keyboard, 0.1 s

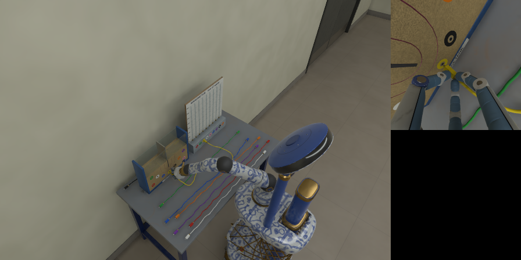R -199 1706 1171, -46 80 39, 60 60 -53, 9, tips 0 -20 147, 8 3 149, -9 3 149. Base. Camera 1768, -2 72 69, 100 3 0

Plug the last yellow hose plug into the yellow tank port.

> a2 w2 x9
